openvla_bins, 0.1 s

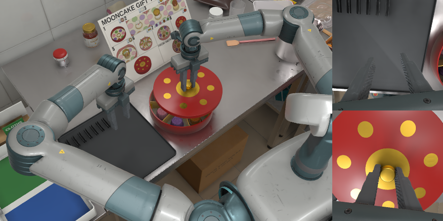R 84 -95 1364, 1 60 80, 87 -40 28, 29. L -159 33 1246, 0 60 80, 62 -63 47, 52. Camera 1159, 0 -60 -80

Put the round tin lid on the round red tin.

124 132 131 128 128 128 0 128 128 128 128 128 128 103
